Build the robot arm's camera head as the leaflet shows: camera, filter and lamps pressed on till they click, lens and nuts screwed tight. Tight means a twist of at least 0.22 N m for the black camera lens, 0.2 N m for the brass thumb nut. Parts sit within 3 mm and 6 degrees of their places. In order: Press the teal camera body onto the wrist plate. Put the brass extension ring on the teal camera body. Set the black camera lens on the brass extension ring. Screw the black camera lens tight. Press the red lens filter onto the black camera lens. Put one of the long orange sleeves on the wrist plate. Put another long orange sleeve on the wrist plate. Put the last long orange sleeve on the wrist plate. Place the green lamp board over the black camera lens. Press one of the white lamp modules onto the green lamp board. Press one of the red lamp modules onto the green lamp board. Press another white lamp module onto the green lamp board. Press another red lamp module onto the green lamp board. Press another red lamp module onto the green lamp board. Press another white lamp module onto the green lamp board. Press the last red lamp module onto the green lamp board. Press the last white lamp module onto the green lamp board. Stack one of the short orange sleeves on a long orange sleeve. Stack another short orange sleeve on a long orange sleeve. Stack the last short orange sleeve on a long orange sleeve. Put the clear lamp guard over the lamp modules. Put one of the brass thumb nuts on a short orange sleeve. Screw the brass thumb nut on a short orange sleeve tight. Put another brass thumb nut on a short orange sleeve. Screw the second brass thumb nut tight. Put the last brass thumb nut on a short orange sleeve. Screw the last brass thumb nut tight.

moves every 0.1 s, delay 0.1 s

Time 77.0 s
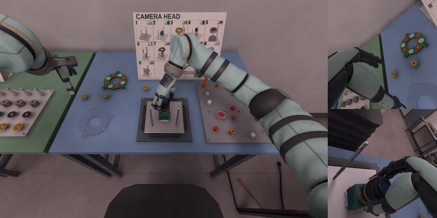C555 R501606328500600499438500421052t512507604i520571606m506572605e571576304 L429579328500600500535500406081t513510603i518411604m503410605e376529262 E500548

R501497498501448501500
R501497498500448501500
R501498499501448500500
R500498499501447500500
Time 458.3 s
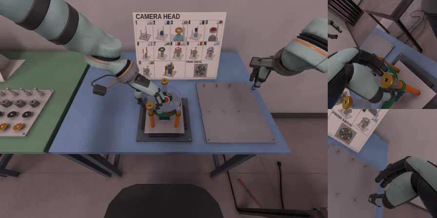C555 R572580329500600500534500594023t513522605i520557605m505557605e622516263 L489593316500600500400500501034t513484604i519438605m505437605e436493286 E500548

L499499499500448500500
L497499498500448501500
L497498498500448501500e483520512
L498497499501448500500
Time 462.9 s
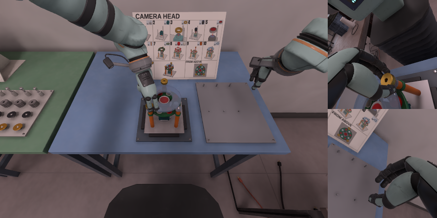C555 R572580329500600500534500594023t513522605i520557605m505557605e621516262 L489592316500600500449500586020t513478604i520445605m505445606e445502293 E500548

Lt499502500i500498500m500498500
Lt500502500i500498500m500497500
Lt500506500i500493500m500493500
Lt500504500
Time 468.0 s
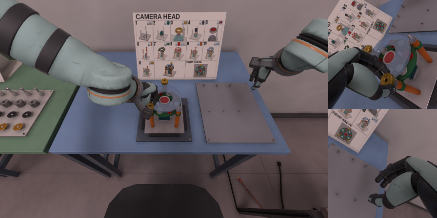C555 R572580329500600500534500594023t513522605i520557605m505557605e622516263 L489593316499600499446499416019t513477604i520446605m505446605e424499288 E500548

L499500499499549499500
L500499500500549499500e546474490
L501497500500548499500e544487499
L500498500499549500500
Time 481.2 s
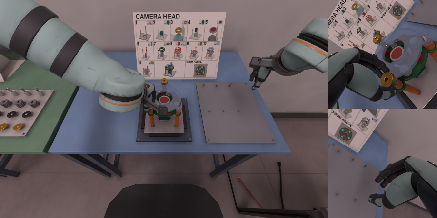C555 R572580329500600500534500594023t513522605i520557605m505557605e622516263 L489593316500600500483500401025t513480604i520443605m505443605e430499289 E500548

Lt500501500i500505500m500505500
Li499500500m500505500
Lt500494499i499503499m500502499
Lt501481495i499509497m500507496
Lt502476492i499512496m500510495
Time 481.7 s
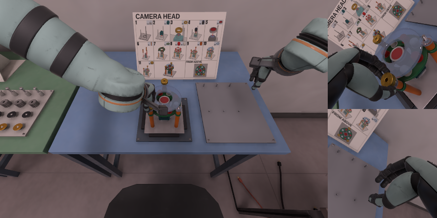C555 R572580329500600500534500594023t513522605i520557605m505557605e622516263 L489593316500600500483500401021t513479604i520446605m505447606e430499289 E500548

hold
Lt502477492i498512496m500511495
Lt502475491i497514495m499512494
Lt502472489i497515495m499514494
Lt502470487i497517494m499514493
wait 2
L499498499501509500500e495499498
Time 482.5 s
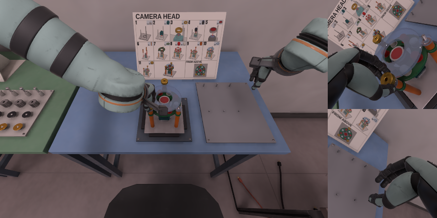C555 R572580329500600500534500594023t513522605i520557605m505557605e622516263 L489593316500600500483500401017t514477604i520447605m505448605e430499289 E500548

L500498499501516500500
L499498499500512500500
hold
hold
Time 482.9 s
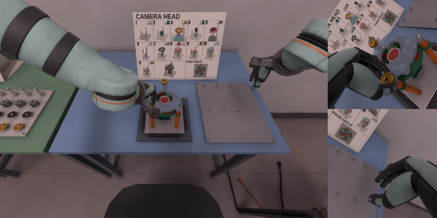C555 R572580329500600500534500594023t513522605i520557605m505557605e622516263 L489593316500600500469500405017t515477604i520446606m504449604e427499289 E500548

Li497518493m500511495
L501498499500502500500
L501498499500509500500
L500498499500515500500
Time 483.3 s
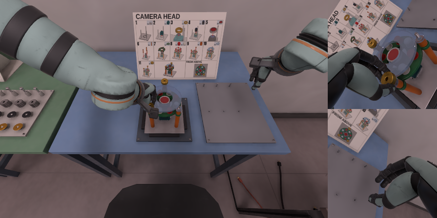C555 R572580329500600500534500594023t513522605i520557605m505557605e622516263 L489593316500600500467500406016t513477604i520446606m504449604e426499288 E500548

L500498499500511499500
L501498498
L501498498500501500500t500470487m500509496
hold
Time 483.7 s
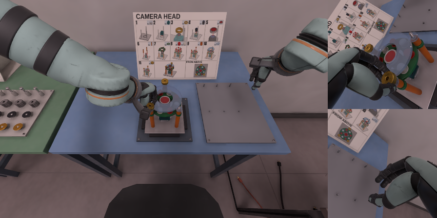C555 R572580329500600500534500594023t513522605i520557605m505557605e622516263 L489593316501600500454500411016t515477604i520446606m504450604e423500288 E500548

L501498498500502500500
L501498498500506500500
L501499498500510500500
L501499498500508500500t498470487
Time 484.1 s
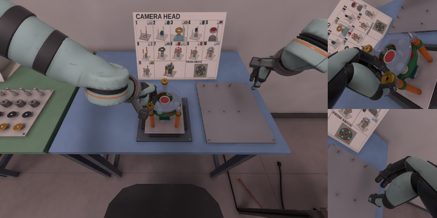C555 R572580329500600500534500594023t513522605i520557605m505557605e622516262 L489593316500600500451500413016t515477604i520446606m504450604e422500288 E500548

hold
hold
Lt498477491i498515495m501506497
Lt499492498i500505499m500502499
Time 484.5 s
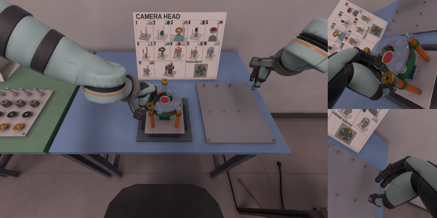C555 R572580329500600500534500594023t513522605i520557605m505557605e622516262 L489593316500600500445500416016t514477604i520445606m504451604e421500287 E500548

Lt501500500i500499500m500499500
Lt501501500i500499500
Lt500501500i500498500m500498500
Lt500502500i500498500m500498500
Lt499505500i500495500m500493500
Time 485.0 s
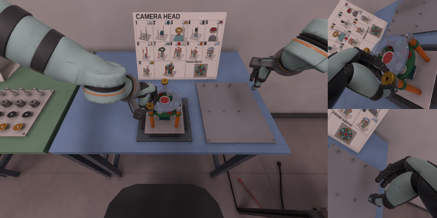C555 R572580329500600500534500594023t513522605i520557605m505557605e622516263 L489593316500600500445500416021t515479604i519443606m504448605e421500287 E500548

Lt499509500i500492500m501487500
Lt498506500i500494499m501487500
Lm501493500
Lt499500500
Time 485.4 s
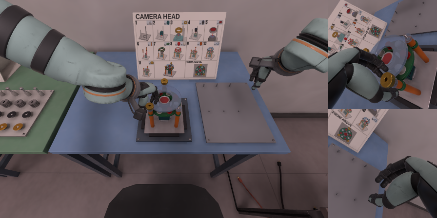C555 R572580329500600500534500594023t513522605i520557605m505557605e622516263 L489593316500600500445500417037t514486605i520436606m504437605e420500288 E500548

Lm501501500
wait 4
L500498499
hold
hold
Lt500497500i500502500m500502500
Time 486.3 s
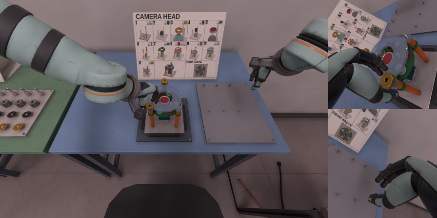C555 R572580329500600500534500594023t513522605i520557605m505557605e622516263 L489593316500600500445500417038t513486605i520435605m506435605e421500288 E500548

Lt500495500i500504500m500504500
Lm500504500
Lt500495500i500504500m500504500
Lt500496500i500504500m500504500
Lt500496500i500504500m500504500
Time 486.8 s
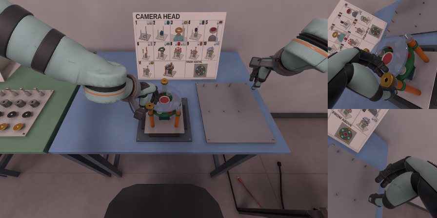C555 R572580329500600500534500594023t513522605i520557605m505557605e622516263 L489593316500600500445500417028t513481605i520440605m506440605e421500288 E500548

Lt500496500i500504500m500504500
Lt499500500i500504500m500504500
Li500504500m500504500
L500499499i501500500m500504500
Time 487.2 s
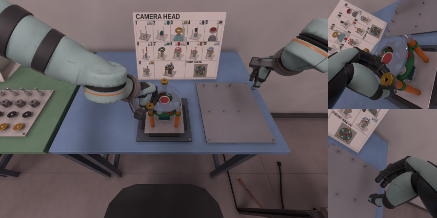C555 R572580329500600500534500594023t513522605i520557605m505557605e622516263 L489593316500600500445500417022t513479605i520444605m506445605e421500288 E500548

Lt500498499m499500500
Lt501485496i499505498m500504498
Lt503474491i498511496m499509495
L499499499501500500500t504468487i498515495m499514493
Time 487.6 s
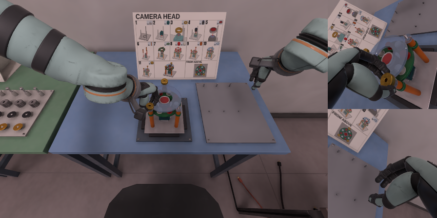C555 R572580329500600500534500594023t513522605i520557605m505557605e622516263 L489593316500600500445500417019t513478604i520446605m505446605e421500288 E500548

Lt502476492i499511497m500511496
Lt502478492i498510497m500510496
Lt503474490i498511496m500511495
Lt502477492i498510497m500510496
Lt503474490i498511496m500511495
Lt503471488i498513496m500512495
Lt503470487i498514495m499513494
Lt502477492i498510497m499510496
Lt501492498i499503499m500503499
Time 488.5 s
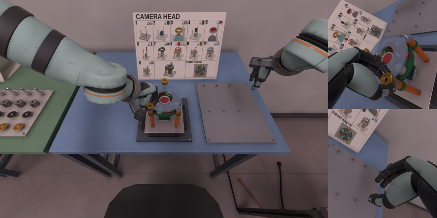C555 R572580329500600500534500594023t513522605i520557605m505557605e622516263 L489593316500600501445501417017t513477604i521447605m505447604e421500288 E500548

Lt500501500i499499500m501499500
Lt500501500i500498500m501498500
Lt500501500i500498500m500498500
Lt500502500i500497500m500498500
Lt500505500i500494500m500494500
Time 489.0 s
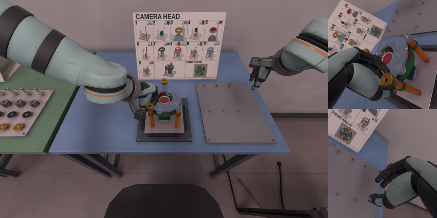C555 R572580329500600500534500594023t513522605i520557605m505557605e622516263 L489593316500600501445501417023t513480605i520444605m505445605e421500288 E500548

Lt500506500m500493500
Lt500504500i500496500
Lt500501500i500498500
hold
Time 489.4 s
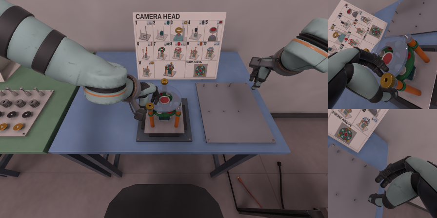C555 R572580329500600500534500594023t513522605i520557605m505557605e622516263 L489593316500600501445501417034t513485605i520438605m505438605e421500288 E500548

hold
L500498498
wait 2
L499499499t500496500i500502500m500502500
Lt500494500i500504500m500504500
Lt500494500
Lt500495500i500504500m500504500
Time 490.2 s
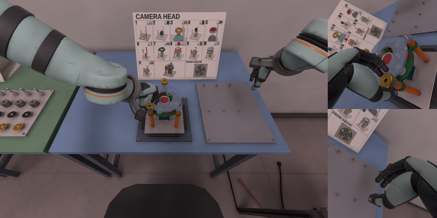C555 R572580329500600500534500594023t513522605i520557605m505557605e622516263 L489593316500600501445501417029t513482605i520440605m505439605e421500288 E500548

Lt500500499i500504500m500504500
Lt500501500i500504501m500504501
Li500504500m500504500
Li499505500m500505500
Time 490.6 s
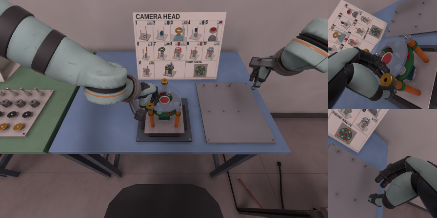C555 R572580329500600500534500594023t513522605i520557605m505557605e622516263 L489593316500600501445501417023t513480604i521445605m505444605e421500288 E500548

Li499506500m500501500
Lt501492499i499504499m500503499
Lt502480494i498509496m500508496
Lt503470488i498514494m499514493
Lt503473490i498513495m499513494
Lt503473490i498515495m499514494
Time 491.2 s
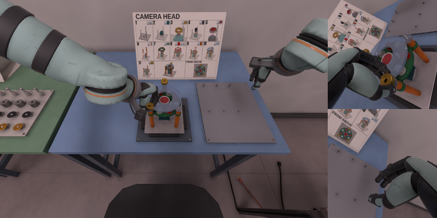C555 R572580329500600500534500594023t513522605i520557605m505557605e622516263 L489593316500600501445501417018t513478604i520448605m505447605e421500288 E500548

Lm500514494
Lt503472489i497515494
Lt503471488
Li496515494
Lt503470487m500514493
L499499499500502500500i497516493
L499499499500509500500
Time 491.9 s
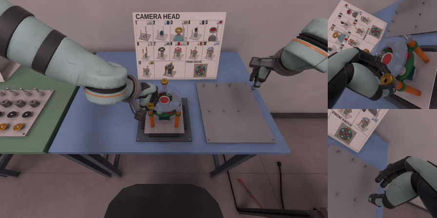C555 R572580329500600500534500594023t513522605i520557605m505557605e622516263 L489593316500600501445501417017t513477604i520448605m505448605e421500288 E500548

L499498499500515500500
L499498498500511500500
hold
hold
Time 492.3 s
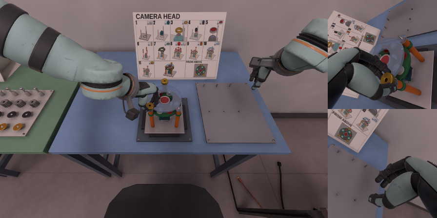C555 R572580329500600500534500594023t513522605i520557605m505557605e622516262 L489593316500600500433500426017t516477604i521448605m505448605e419500287 E500548

L500498498500509500500
L500498498500517500500
L500498498500512500500t498470487i496517493
hold
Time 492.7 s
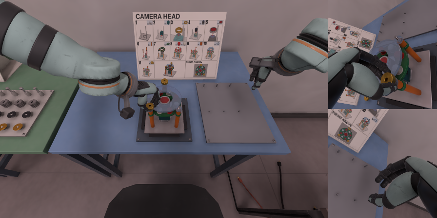C555 R572580329500600500534500594023t513522605i520557605m505557605e622516262 L489593316500600500424500435016t518477604i521447605m505448605e419499286 E500548

hold
L500499497500506500500t495470487m499512494
L500499497500510500500
L500498497500507500500
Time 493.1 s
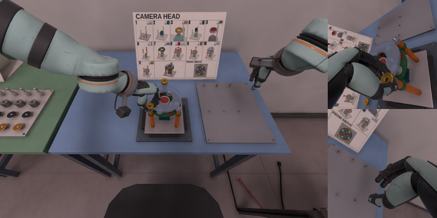C555 R572580329500600500534500594023t513522605i520557605m505557605e622516262 L489593316500600500420500440016t518477604i520447605m505449604e419499285 E500548

Lt493471487
hold
hold
Lt496485495i499509497m501507497
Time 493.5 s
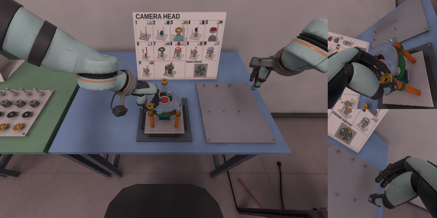C555 R572580329500600500534500594023t513522605i520557605m505557605e622516262 L489593316500600500417500445016t517476604i520448605m503448605e420498285 E500548

Lt502500500i500498500m500502499
Lt502501500i500497500m500501499
Lt502501500i500497500m500500499
Lt501502500i500497501m500499500
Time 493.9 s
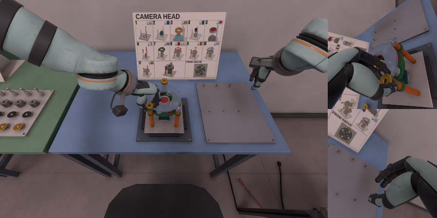C555 R572580329500600500534500594023t513522605i520557605m505557605e622516263 L489593316500600500417500445019t517478604i520447605m503447605e420498285 E500548

Lt500502500i500497500m500498500
Lt498508500i500491500m500491500
L499499499t496507500i500491500m502489500
Lt496505500m502492500
Lt497502500
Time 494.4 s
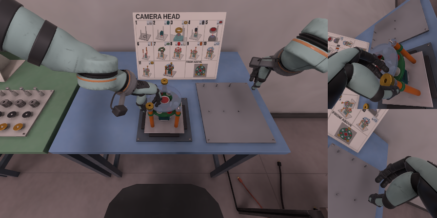C555 R572580329500600500534500594023t513522605i520557605m505557605e622516263 L489593316500600500417500445033t517484604i520438605m503439605e420498285 E500548

Lt498500500
hold
Lt499500500
Lm501500501
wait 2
L499499499500488500500e496506504
L499499499500475500500
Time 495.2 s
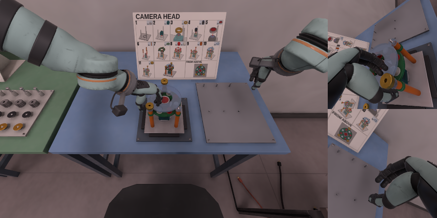C555 R572580329500600500534500594023t513522605i520557605m505557605e622516263 L489593316500600500417500445038t513486604i520435606m506435606e420498285 E500548

L499498499501471500500
L499498498501471500500e511502506
L500498498500471500500
L500498499500471500500
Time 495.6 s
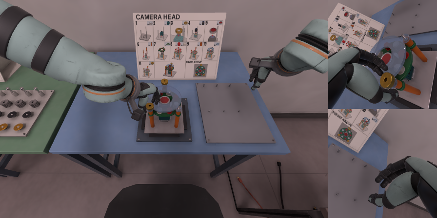C555 R572580329500600500534500594023t513522605i520557605m505557605e622516263 L489593316500600500446500416038t513486604i520435606m506436606e421501288 E500548

L500498499501471500500
L499499499501471500500
L499499499500471500500
L499498499500471501500
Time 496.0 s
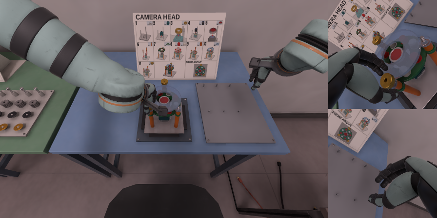C555 R572580330500600500534500594023t513522605i520557605m505557605e622516263 L489593316500600500488500401038t513486604i520435606m506436606e431499290 E500548

L499498499500471501500
L499498499500473500500
L499498498501484500500
L499499498
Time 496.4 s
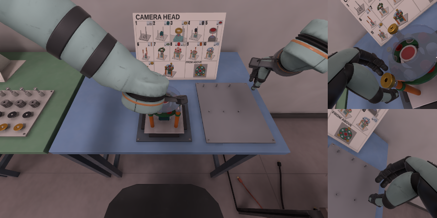C555 R572580330500600500534500594023t513522605i520557605m505557605e621516263 L489593316500600500531500405038t513486604i520435606m506436606e441499291 E500548

L499499499500500500500
hold
hold
L499500500
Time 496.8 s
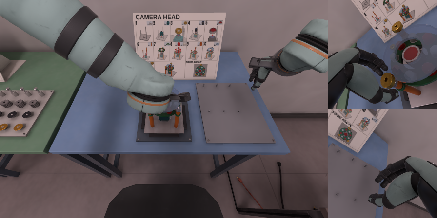C555 R572580330500600500534500594023t513522605i520557605m505557605e622516263 L489593316500600500535500406038t513486604i520435606m506436606e442499291 E500548

L499501500
hold
hold
L498499499t500497500i500504500m500504500
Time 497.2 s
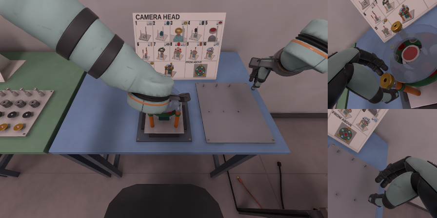C555 R572580330500600500534500594023t513522605i520557605m505557605e621516263 L489594316500600500535500406038t513486604i520435606m506436606e442499292 E500548

Lt500495500i500506500m500506500
Li500506500m500506500
Lt500496500i500506500m500506500
Lt500496500i500506500m500506500
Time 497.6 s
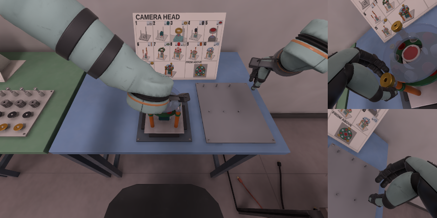C555 R572580330500600500534500594023t513522605i520557605m505557605e622516263 L489594316500600500535500406028t513482604i520441606m506441606e442500292 E500548

Lt500496500i500506500m500506500
Lt500496500i500506500m500506500
Lt499500500m500501499
Lt500489497i499506498m499507497
Lt502476492i498511495m499512494
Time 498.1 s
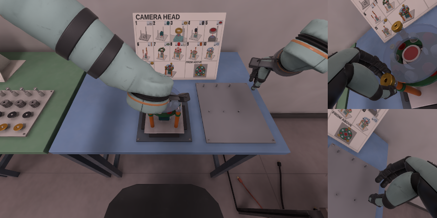C555 R572580329500600500534500594023t513522605i520557605m505557605e622516263 L489594316500600500535500406021t513480605i521447606m506446606e442499291 E500548

Lt503472489i497513494m499514493
Lt502478493i498511496m500511495
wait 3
L500498499500509500500
L500498499500516500500
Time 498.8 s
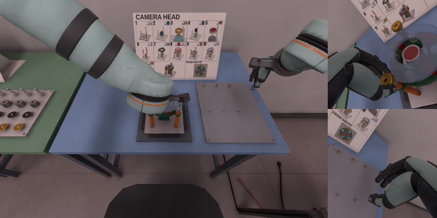C555 R572580329500600500534500594023t513522605i520557605m505557605e622516263 L489594316500600500533500406018t514478604i521448605m506447605e442500292 E500548

L499498499500511500500t501476491i497512496m499512495
Lt500472489i497514495m499513494
L500498499500501500500t500470487i497516494m499514493
Lt499470487
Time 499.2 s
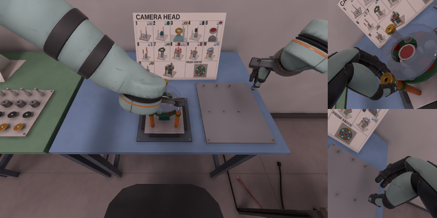C555 R572580329500600500534500594023t513522605i520557605m505557605e622516263 L489594316499600500521500402017t516478604i520447605m505448605e439499291 E500548

L500498499500502499500
L500498499500509499500
L500498499500515500500
L500498499500512500500
